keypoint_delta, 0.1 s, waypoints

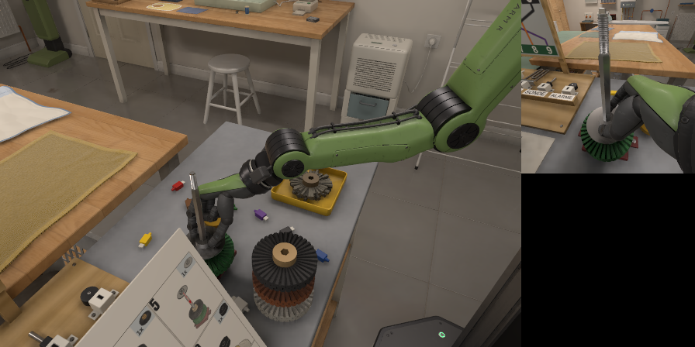R -111 508 441, -29 83 -47, -86 -1 51, 15, tips 15 27 124, 15 69 125, 7 45 66, -10 42 58. Camera 594, -1 63 78, 100 1 0

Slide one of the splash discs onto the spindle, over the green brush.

R499506501489500506513500492t501504499i501495499m500500499r500500499
